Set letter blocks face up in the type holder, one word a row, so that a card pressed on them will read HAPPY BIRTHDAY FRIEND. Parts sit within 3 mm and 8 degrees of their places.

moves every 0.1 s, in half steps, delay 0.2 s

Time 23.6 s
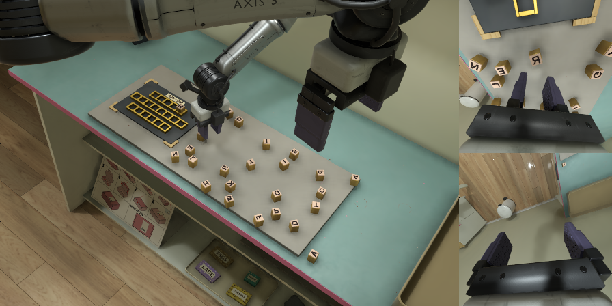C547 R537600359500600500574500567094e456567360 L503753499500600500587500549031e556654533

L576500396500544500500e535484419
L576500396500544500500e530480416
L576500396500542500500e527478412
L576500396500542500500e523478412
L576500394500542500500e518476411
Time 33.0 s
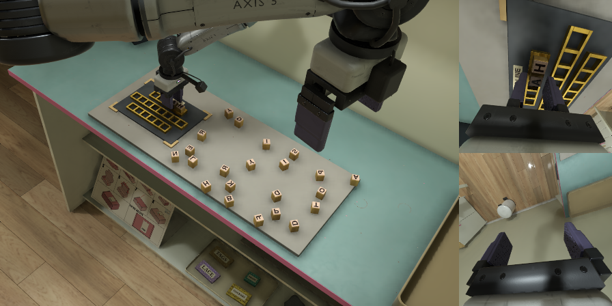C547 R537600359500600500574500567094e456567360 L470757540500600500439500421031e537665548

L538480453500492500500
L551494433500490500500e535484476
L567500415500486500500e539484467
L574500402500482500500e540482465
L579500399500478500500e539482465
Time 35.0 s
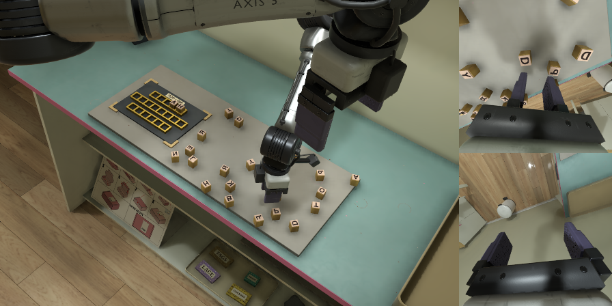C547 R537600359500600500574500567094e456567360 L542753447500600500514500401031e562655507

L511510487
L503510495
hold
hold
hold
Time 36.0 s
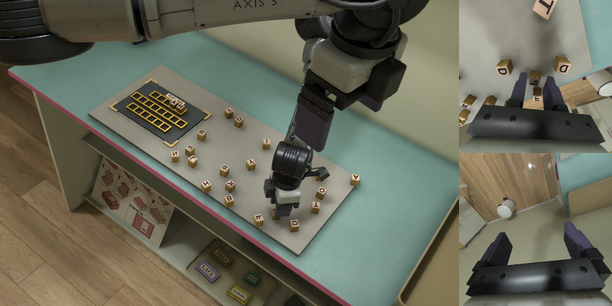C547 R537600359500600500574500567094e456567360 L545759443500600500515500401031e560657501

L500516500
hold
hold
hold
L500500500500500500469
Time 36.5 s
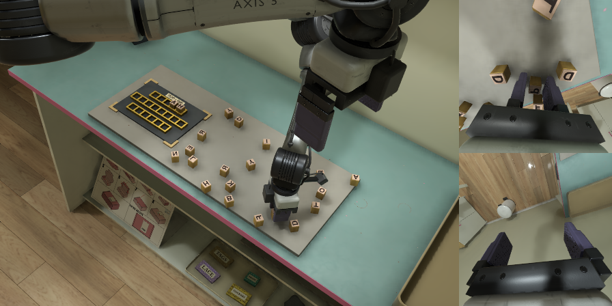C547 R537600359500600500574500567094e456567360 L545762443500600500515500401031e559659500

hold
hold
hold
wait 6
L500488500
L498472500
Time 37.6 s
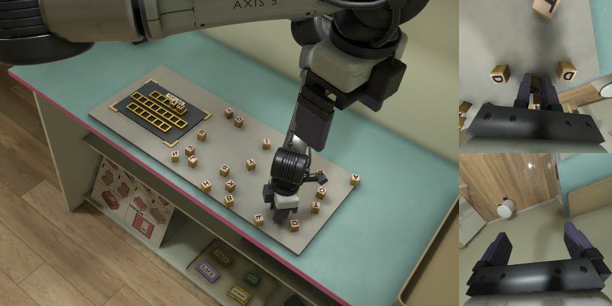C547 R537600359500600500574500567094e456567360 L545762443500600500515500401019e559659500

L497450505500496498500
L493440512500492500500
L478452528500482500500
L461474547500470500500
L440494573500454502500
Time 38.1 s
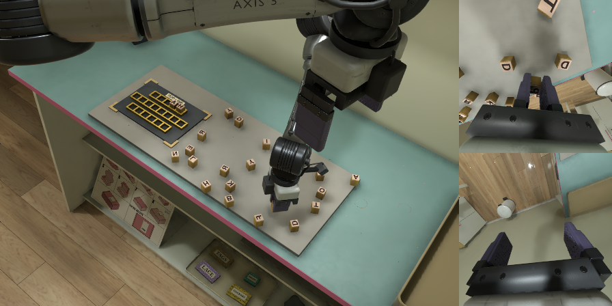C547 R537600359500600500574500567094e456567360 L543750445500600500522500402019e563654507

L430500588500442502500
L424502598500436500500
L420500599500434500500
L421500601500434500500
L420500599500434500500e465504573
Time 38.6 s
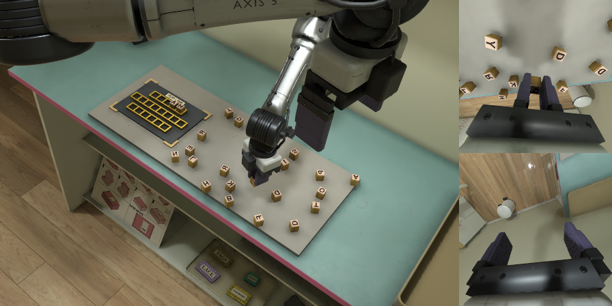C547 R537600359500600500574500567094e456567360 L525749468500600500567500426019e557656527

L420502599500432500500e463502572
L418502600500432500500e458502571
L421500601500434500500e456498571
L421500601500434500500e455496567
L421500601500432502500
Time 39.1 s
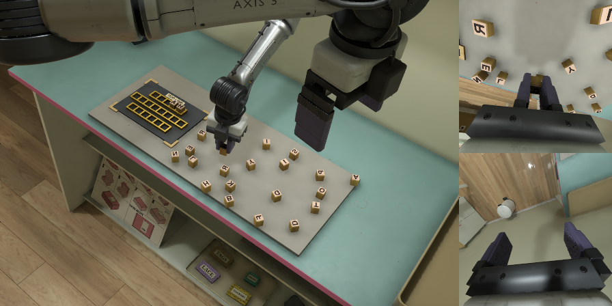C547 R537600359500600500574500567094e456567360 L506749492500600500596500472019e547656547

L418500600500432502500
L420500599500434500500
L420502599500434500500
L420500599500434500500
L422500597500434500500e447486549
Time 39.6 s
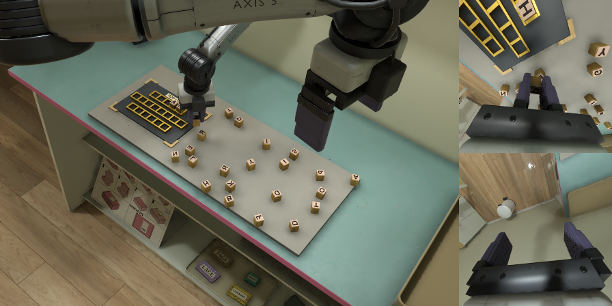C547 R537600359500600500574500567094e456567360 L483749522500600500592500538019e533654563

L432500588500442500500e452488539
L444500570500452500500e459490531
L461506549500468500500
L475514531500480500500
L489526513500490500500
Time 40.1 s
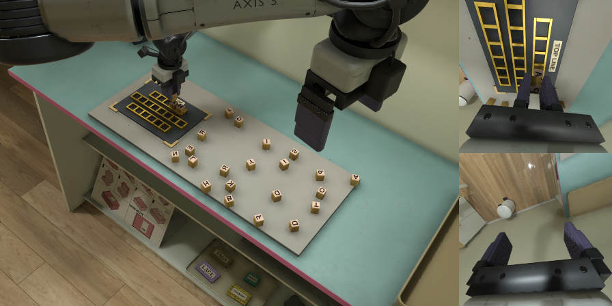C547 R537600359500600500574500567094e456567360 L467749542500600500566500575019e521651573

L497532503
L502530500
L500520500
hold
L500502500
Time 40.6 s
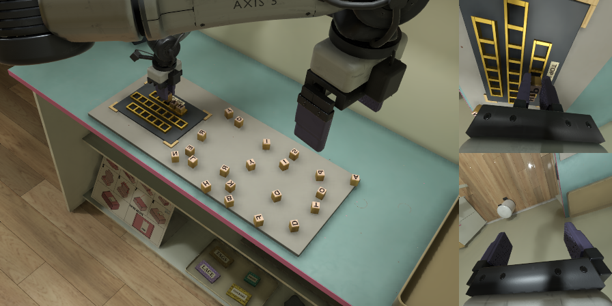C547 R537600359500600500574500567094e456567360 L465757544500600500562500579019e518654573

hold
hold
L500506500
L502514500
L502516500
L500514498
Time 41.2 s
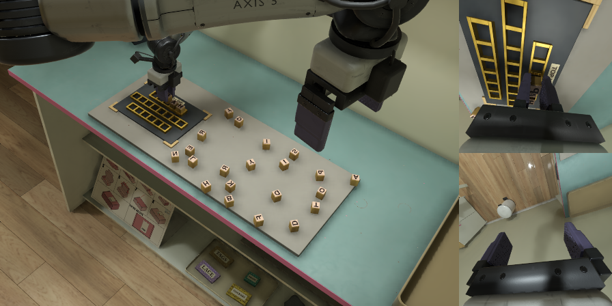C547 R537600359500600500574500567094e456567360 L465758544500600500562500579019e517655573

L500510500
L500504500
hold
hold
L500500500500500500512
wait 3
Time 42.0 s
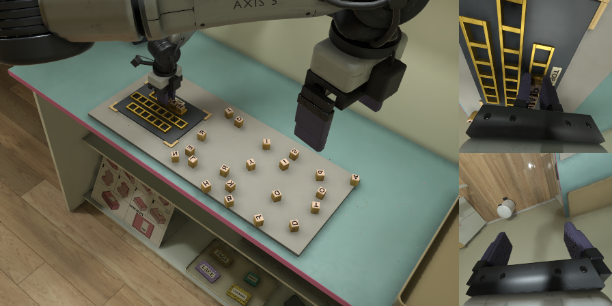C547 R537600359500600500574500567094e456567360 L465760544500600500562500579019e516656572

hold
hold
L500492500
L500478500
L509468496
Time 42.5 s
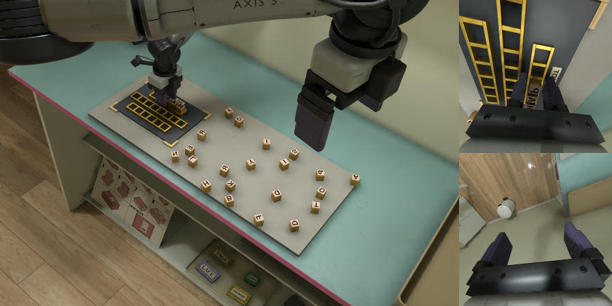C547 R537600359500600500574500567094e456567360 L465759544500600500562500579031e516656572

L521466486500502500500
L544476472500506500500
L570488457500510500500e555486480
L593498443500514500500e564490469
L607500433500518500500
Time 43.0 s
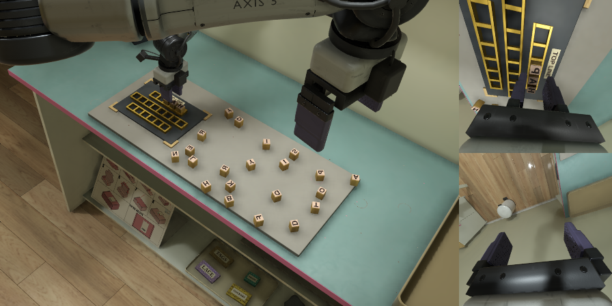C547 R536600359500600500574500567094e456567360 L477753537500600500566500575031e525651571

L614500429500522500500
L616500429500526500500
L616502429500530500500
L616500429500532500500
L616500429500534500500
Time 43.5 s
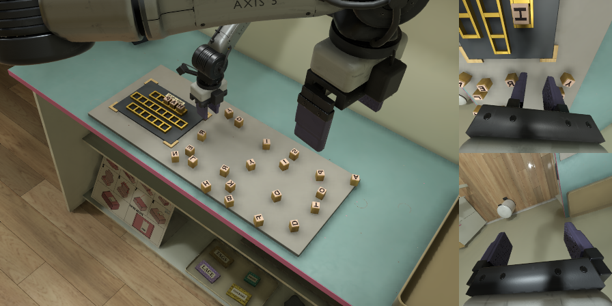C547 R537600359500600500574500567094e456567360 L507753518500600500581500558031e541647562

L616500429500534500500e548488455
L615500427500534500500
L617498426500534500500
L614500429500532500500
L614500429500530500500
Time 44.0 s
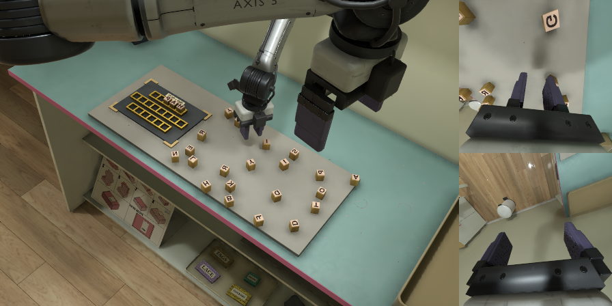C547 R537600359500600500574500567094e456567360 L535753501500600500594500533031e553645551

L616500429500528500500
L618500428500524498500
L609500433500520498500
L594500441500514500500e520508443
L573500454500510500500
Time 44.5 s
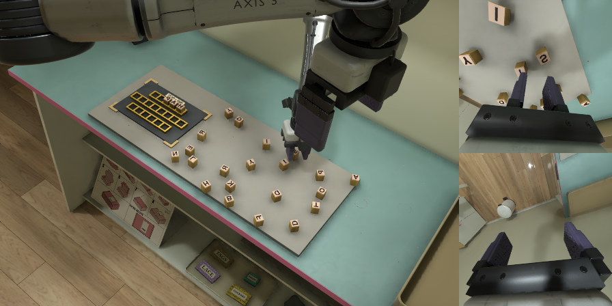C547 R537600359500600500574500567094e456567360 L565753482500600500599500511031e560647537

L550502469500508500500
L525508485
L509510496
L502508500500500498500
hold
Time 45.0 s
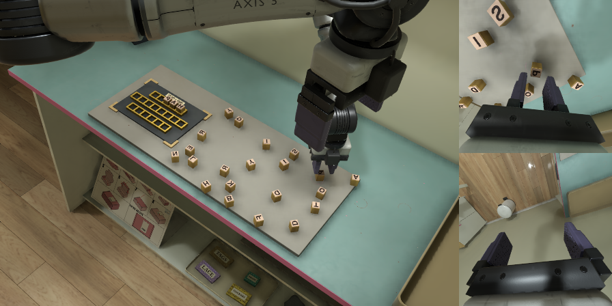C547 R537600359500600500574500567094e456567360 L577755475499600500600501505031e562649529

hold
L500500500
hold
L500504500
L500512500500502500500
L500522498500504500500
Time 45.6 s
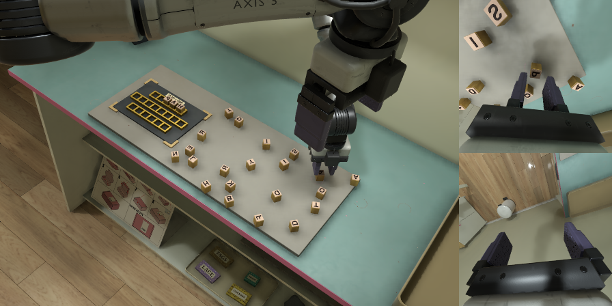C547 R537600359500600500574500567094e456567360 L577755475500600500600500505031e561649528

L498528499
L500528500
L500520502
L500512502
hold
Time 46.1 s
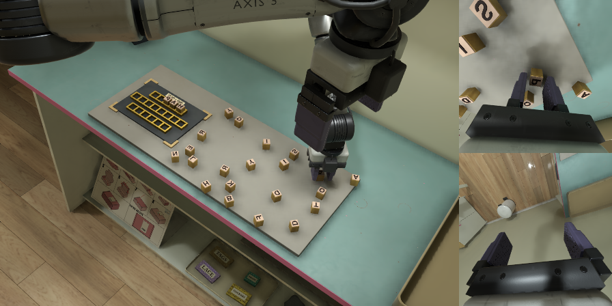C547 R536600359500600500574500567094e456567360 L576761475500600500600500503031e560653525

hold
L500498498500500500469
hold
L500500500
hold
hold
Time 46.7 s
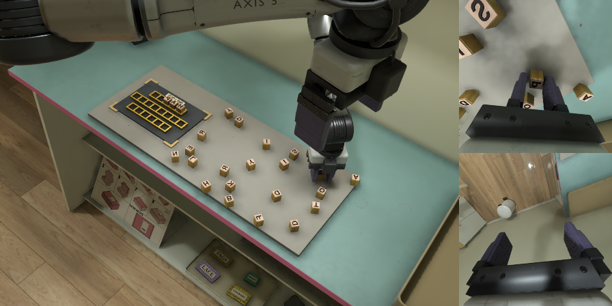C547 R537600359500600500574500567094e456567360 L576762475500600500600500503021e559654525

hold
hold
hold
L500486500
L500468500
L495448503500504500500
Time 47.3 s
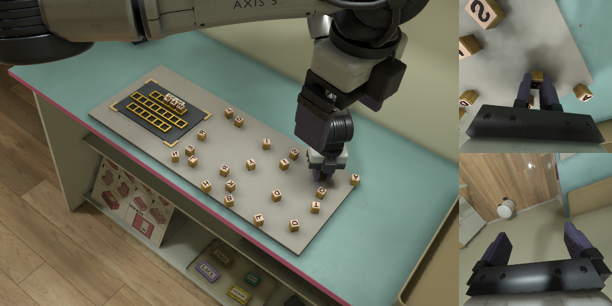C547 R536600359500600500574500567094e456567360 L576761475500600500600500503019e560653526

L484440510500508500500
L463456524500518500500
L440478538500532502500
L413496553500546502500
L397500566500556500500
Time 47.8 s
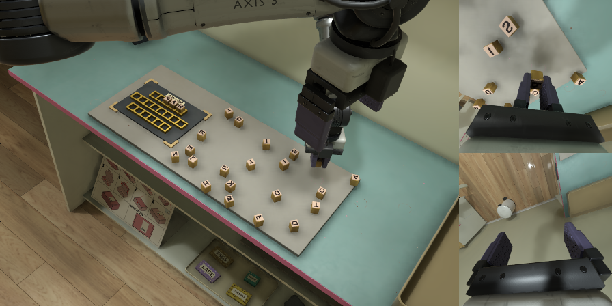C547 R537600359500600500574500567094e456567360 L569750479500600500599500489019e562644535

L388500570500562500500
L386500571500564502500e489484536
L386502571500564502500e489490530
L388502570500564500500
L386500571500564500500
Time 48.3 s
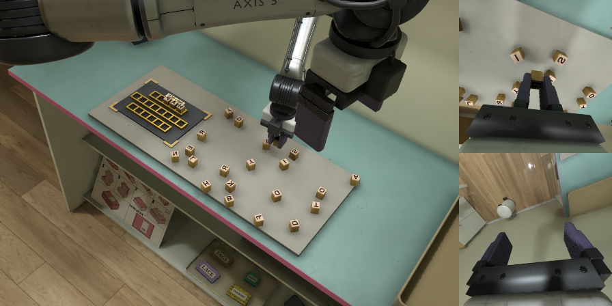C547 R537600359500600500574500567094e456567360 L540750498500600500578500438019e558640546

L386500571500564500500
L388500570500564500500
L386500571500564502500
L386500571500564502500
L388502570500564500500
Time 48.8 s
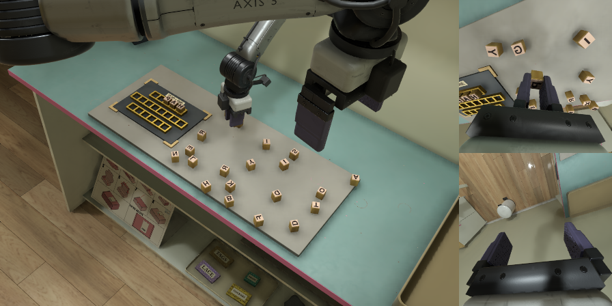C547 R537600359500600500574500567094e456567360 L510750517500600500530500405019e552643553

L388500570500564500500e468540504
L386500571500564500500
L388500570500564500500
L388500570500562500500
L400500561500554500500
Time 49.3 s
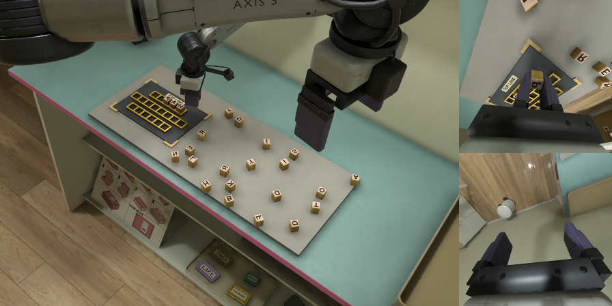C547 R537600359500600500574500567094e456567360 L480750536500600500471500404019e543654555

L416502551500544500500
L443506535502530500500
L465514524502518500500e477526489
L484526510500508502500
L496534501
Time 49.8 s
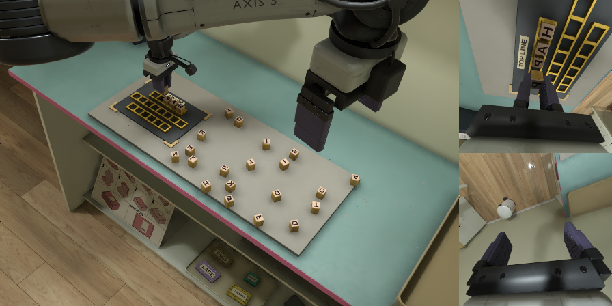C547 R537600359500600500574500567094e456567360 L461751548500600500440500420019e532664555

L502530500
L500520500
L500508500
hold
hold
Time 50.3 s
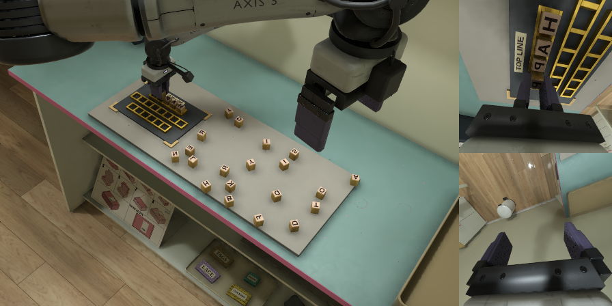C547 R536600359500600500574500567094e456567360 L460757548499600500439500421019e530667553

hold
L500508500
L500514502500502498500
L500516500
L500516500500500500500
L500510500
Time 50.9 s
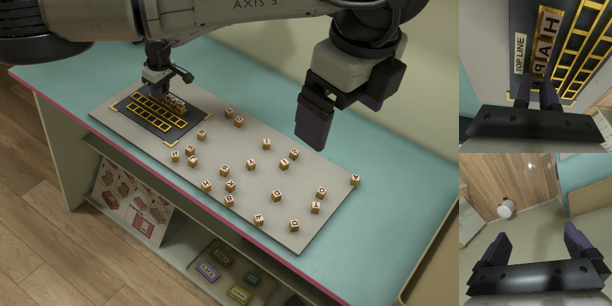C547 R536600359500600500574500567094e456567360 L460759548500600500438500421019e529668552

hold
hold
L500502500500500500512
hold
hold
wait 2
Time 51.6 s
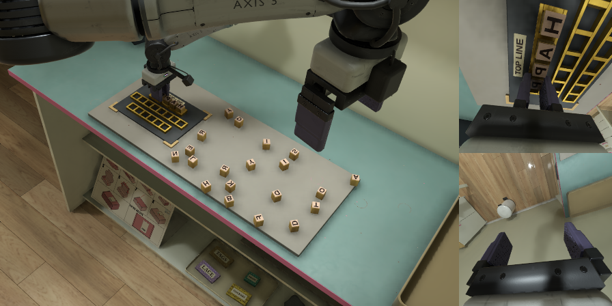C547 R537600359500600500574500567094e456567360 L461761548500600500438500421022e528669552

hold
L500492500
L500478500
L505468495500498500500
L515464488500494500500
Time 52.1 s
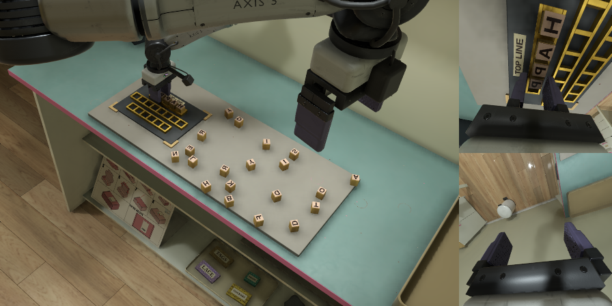C547 R537600359500600500574500567094e456567360 L460759548500600500438500421031e529668552

L534472471500488500500
L552486454500482500500
L570498435500474500500e545476484
L585502422500466500500e551472481
L595500413500458500500e549466483
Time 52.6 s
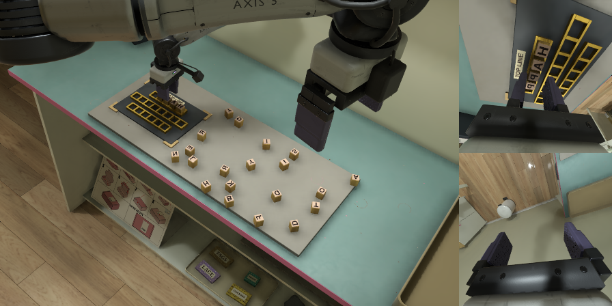C547 R536600359500600500574500567094e456567360 L473753536500600500452500412031e538661552

L597500413500454500500e544466485
L595500413500452500500e539470482
L595500413500450498500e536476480
L595500412500450498500
L595500413500452500500
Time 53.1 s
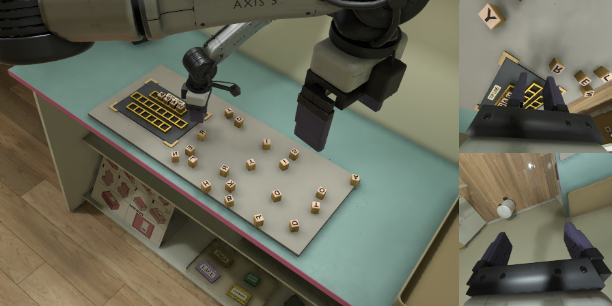C547 R537600359500600500574500567094e456567360 L496753516500600500490500401031e549653547

L597500413500454500500
L597500413500456500500
L589500419498462500500
L577500429500470500500
L559502448500478500500
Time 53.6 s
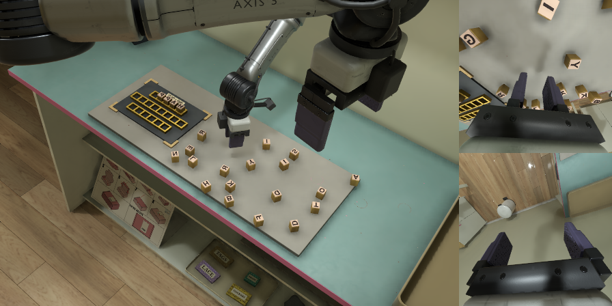C547 R537600359500600500574500567094e456567360 L521753493500600500530500405031e556650540

L538504463500486498500
L521506484
L506510492500498500500
L501510498
hold
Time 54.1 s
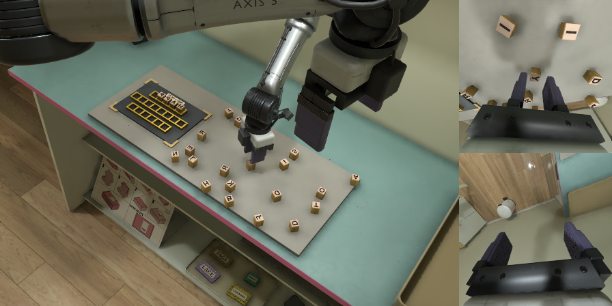C547 R537600359500600500574500567094e456567360 L530755484500600500542500409031e557651536

hold
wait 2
L499508502
L499516502
L498524500
L502528500
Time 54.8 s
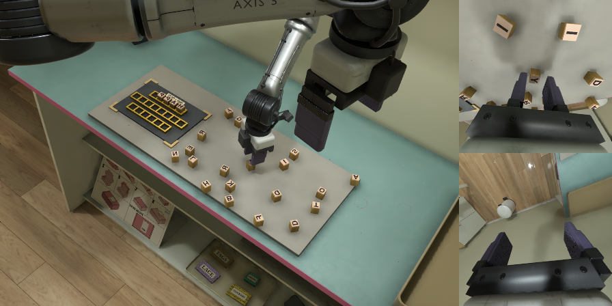C547 R537600359500600500574500567094e456567360 L530756484500600500541500409031e557652535

L500526498e496512485
L500516500
L502506500
hold
hold
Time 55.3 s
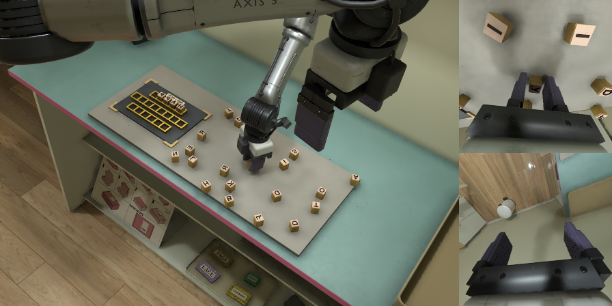C547 R537600359500600500574500567094e456567360 L530762484500600500541500409031e556655532

L500500500500500500469
hold
hold
hold
hold
hold
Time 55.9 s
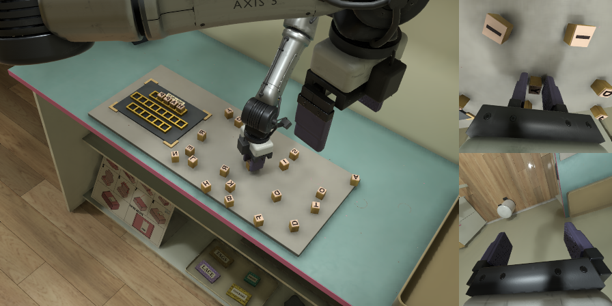C547 R537600359500600500574500567094e456567360 L530762484500600500541500409020e556655532

hold
hold
L500488500
L498470500500498500500
L497450503500496500500
L490442511500490500500
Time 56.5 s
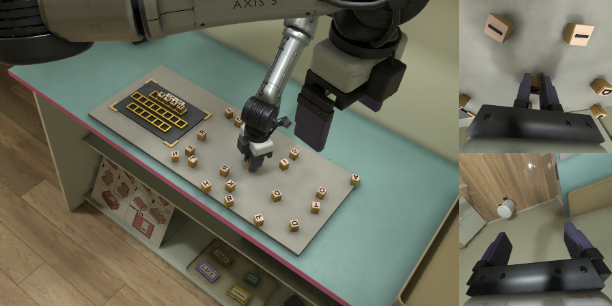C547 R537600359500600500574500567094e456567360 L530759484500600500542500409019e556653534

L474454525500478500500
L453476541500464500500
L431492561500448500500
L416498575500436500500
L408500584500430500500
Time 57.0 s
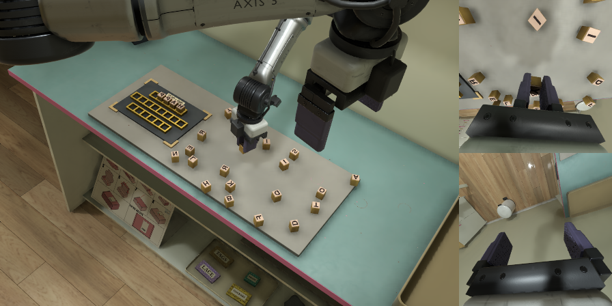C547 R537600359500600500574500567094e456567360 L521750493500600500564500423019e555649543

L404500583500428500500
L404500585500426500500e455508551
L407500586500426500500
L406500584500428500500
L404500585500428500500
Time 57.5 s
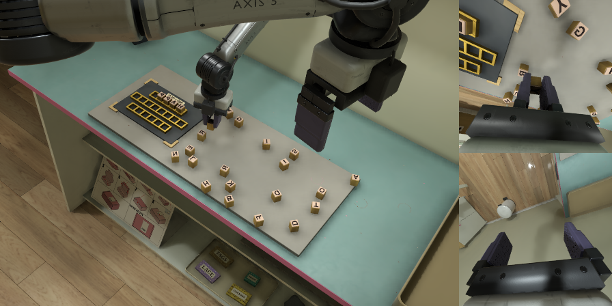C547 R537600359500600500574500567094e456567360 L494749517500600500599500485019e542651558

L404502585500426500500
L405500587500426500500
L406500584500428500500e433498544
L408500584500428500500e432496540
L418500573500434500500e435494537
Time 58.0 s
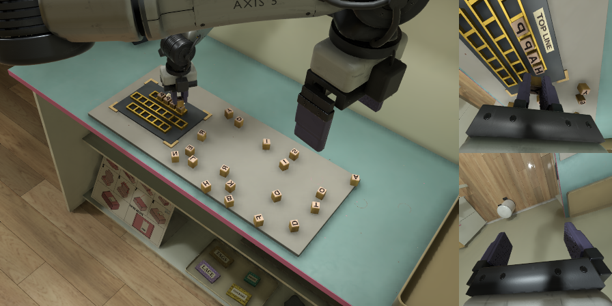C547 R536600359500600500574500567094e456567360 L471750538500600500590500544019e525652571

L431500561500446500500e444494531
L455506543500462500500
L474514525500476500500
L488526511500488500500
L495532503
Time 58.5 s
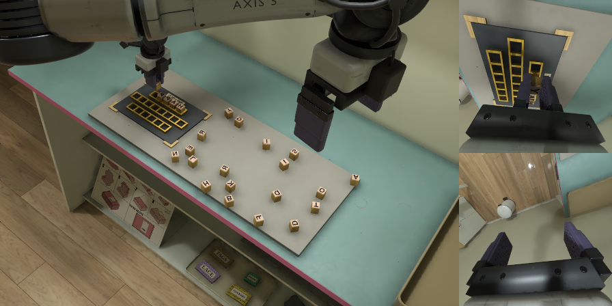C547 R537600359500600500574500567094e456567360 L456751552500600500563500578019e512651578

L500530500
L500520498
L502510500
hold
hold
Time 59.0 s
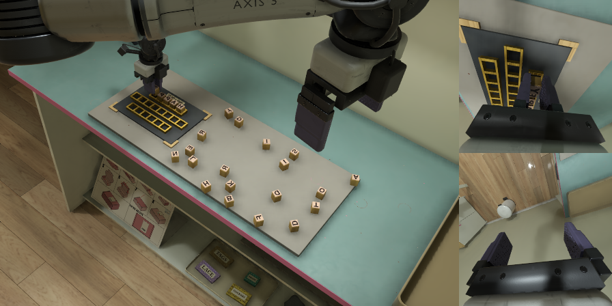C547 R537600359500600500574500567094e456567360 L455757552500600500562500579019e509654577

hold
L500506500
L500512500
L500516498
L500516500
hold
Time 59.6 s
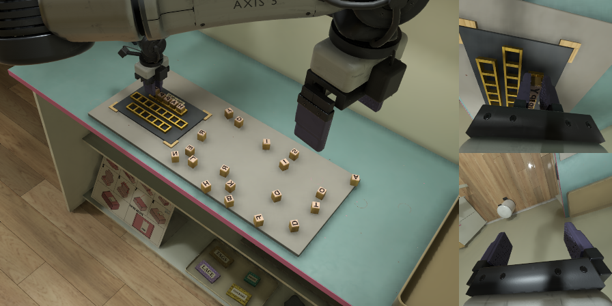C547 R537600359500600500574500567094e456567360 L455760552500600500562500579019e508655576

hold
L500502500
hold
L500502500500500500512
hold
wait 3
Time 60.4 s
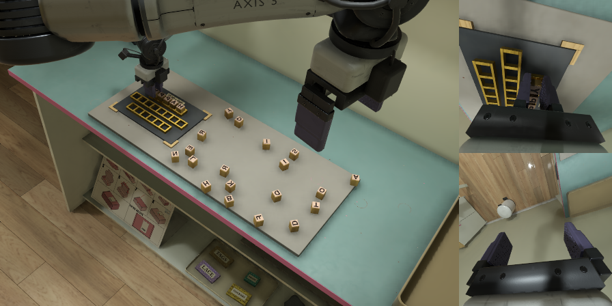C547 R537600359500600500574500567094e456567360 L455760552500600500562500579019e507656576

L500500500
L500496500
L500484500
L501470498
L509464487500508500500
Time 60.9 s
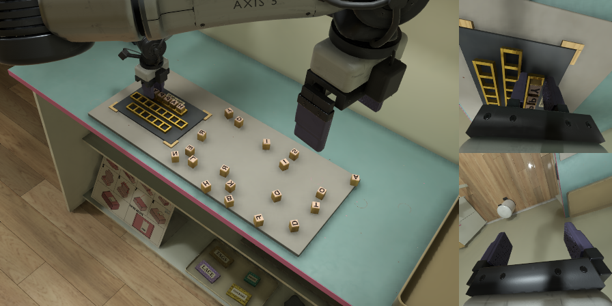C547 R537600359500600500574500567094e456567360 L455759552500600500562500579031e508655576

L519468470500518500500
L535482442500534500500e544508478
L547494418500548500500e550522462
L560502396500560500500e555530451
L566502388500568500500
